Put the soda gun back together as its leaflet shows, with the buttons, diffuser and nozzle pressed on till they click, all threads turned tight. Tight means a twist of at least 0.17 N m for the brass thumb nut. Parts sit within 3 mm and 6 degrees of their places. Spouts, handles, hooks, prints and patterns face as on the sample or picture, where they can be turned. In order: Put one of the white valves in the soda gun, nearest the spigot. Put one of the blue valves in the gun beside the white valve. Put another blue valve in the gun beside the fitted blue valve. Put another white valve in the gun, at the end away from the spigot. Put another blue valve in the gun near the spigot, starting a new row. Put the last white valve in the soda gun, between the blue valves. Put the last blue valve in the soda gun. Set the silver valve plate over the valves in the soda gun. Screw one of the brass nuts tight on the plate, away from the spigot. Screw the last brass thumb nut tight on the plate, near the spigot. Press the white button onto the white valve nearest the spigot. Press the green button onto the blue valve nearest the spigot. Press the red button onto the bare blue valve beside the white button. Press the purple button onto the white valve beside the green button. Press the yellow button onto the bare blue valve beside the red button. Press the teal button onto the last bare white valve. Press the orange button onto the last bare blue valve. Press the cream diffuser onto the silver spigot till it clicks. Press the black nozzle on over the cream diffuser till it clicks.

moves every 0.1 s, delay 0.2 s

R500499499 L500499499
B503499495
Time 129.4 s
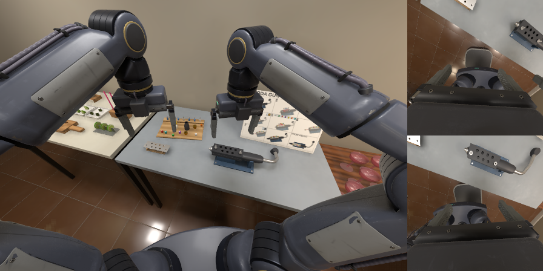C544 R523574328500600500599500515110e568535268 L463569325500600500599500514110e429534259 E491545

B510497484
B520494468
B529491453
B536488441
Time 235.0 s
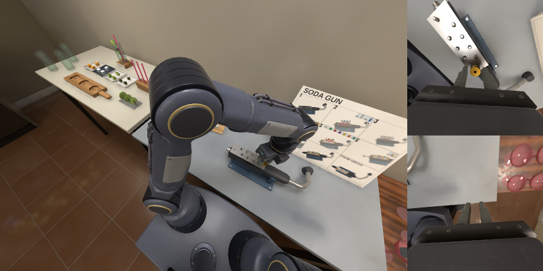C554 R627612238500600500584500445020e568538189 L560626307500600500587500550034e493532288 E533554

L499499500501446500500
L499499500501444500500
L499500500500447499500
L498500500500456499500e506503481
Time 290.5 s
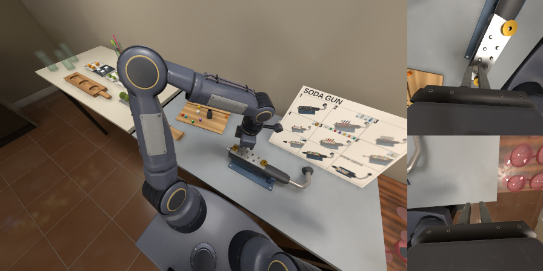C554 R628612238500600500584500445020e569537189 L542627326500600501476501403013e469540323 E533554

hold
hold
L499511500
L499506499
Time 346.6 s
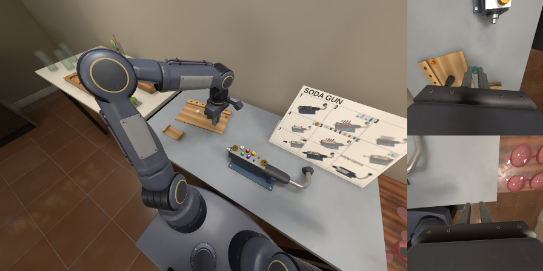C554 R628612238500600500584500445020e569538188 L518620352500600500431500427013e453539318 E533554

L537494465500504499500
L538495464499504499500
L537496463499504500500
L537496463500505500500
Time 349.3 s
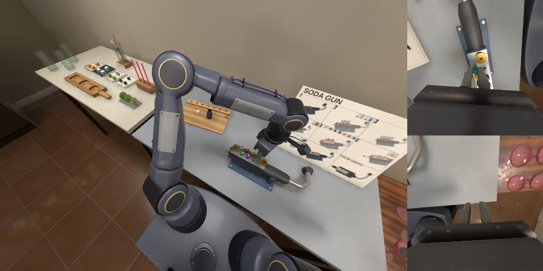C554 R628612238500600500584500445020e569537188 L558624315500600500421500438013e484545328 E533554

L499503500
hold
hold
hold
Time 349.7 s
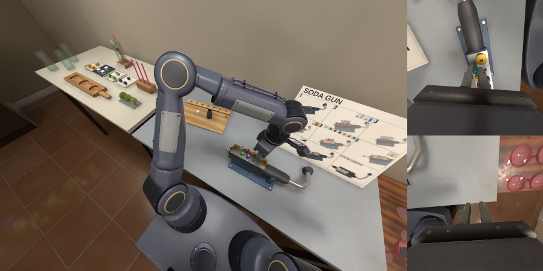C554 R628612238500600500584500445020e569537188 L558626315499600500421500438013e484546328 E533554

L499505499
L499510499
L499511499
L499514500
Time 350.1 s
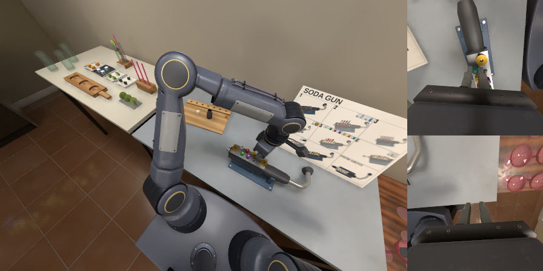C554 R628612238500600500584500445020e569537189 L558627315500600501421500438013e485546328 E533554

L499514500499500500500
hold
hold
L499509500
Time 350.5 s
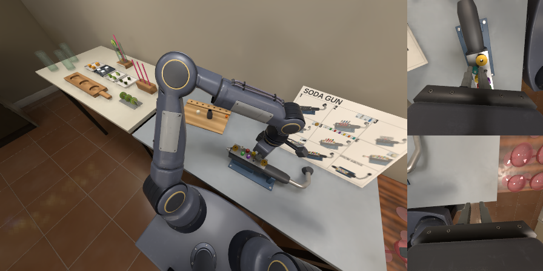C554 R628612238500600500584500445020e569537189 L558627315500600500421500438013e485546329 E533554

L499505500
L499501500
L499499500
L499498500
hold
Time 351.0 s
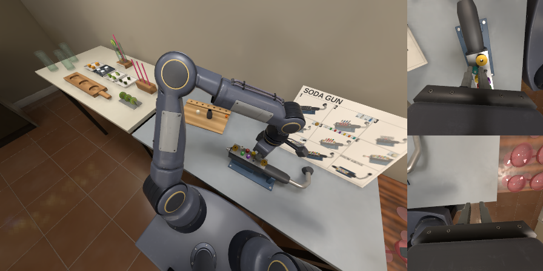C554 R628612238500600500584500445020e569537188 L558627315500600500421500438013e484546328 E533554

hold
L499498500500500500510
L499498500500500500509
hold
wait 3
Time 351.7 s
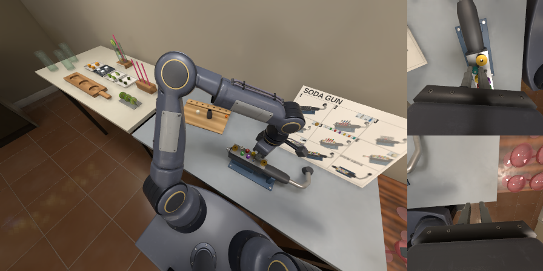C554 R628612238500600500584500445020e569537188 L558627315500600500421500438021e484546328 E533554

L499496499
L499488499
L497482504501501500500
L494479514501502500500e489499501
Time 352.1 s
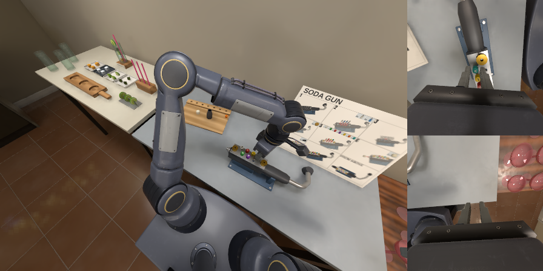C554 R627612238500600500584500445020e569537188 L558624315500600500421499438022e484545328 E533554

L491486526500504500500
L488500538500505500500
L485509546500505500500
L484512548500506499500
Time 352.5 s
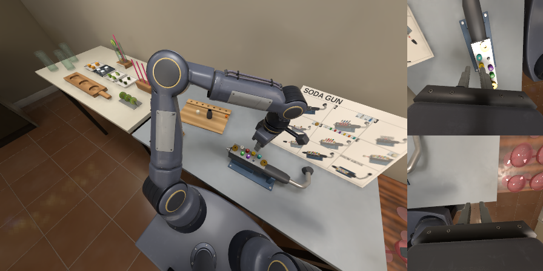C554 R628612238500600500584500445020e569538189 L555619326500600500418500442022e479546330 E533554

L485513547500506499500
L485512547500505500500
L485512547500505500500
L485512547501506500500
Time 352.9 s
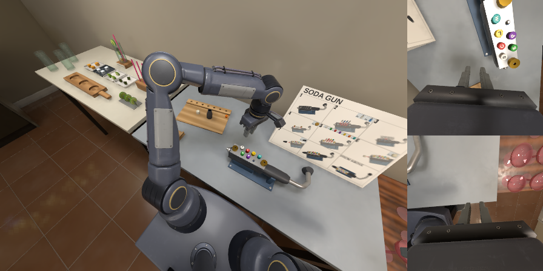C554 R628612238500600500584500445020e569538188 L549625347500600499414500449022e473550335 E533554

L486512546501506500500
L486512546500506500500
L486511545500505500500
L485512547501505500500
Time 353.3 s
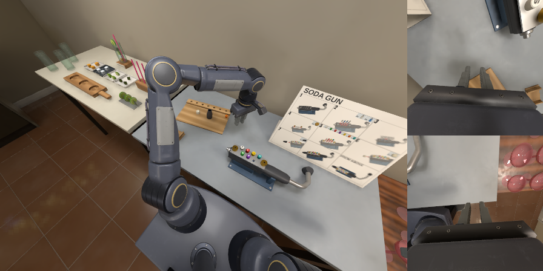C554 R627612238500600500584500445020e569538188 L543630367500600499409500458022e471556341 E533554

L486514544501505500500
L488517538500505500500e500522516
L490520531
L493522521501502499500
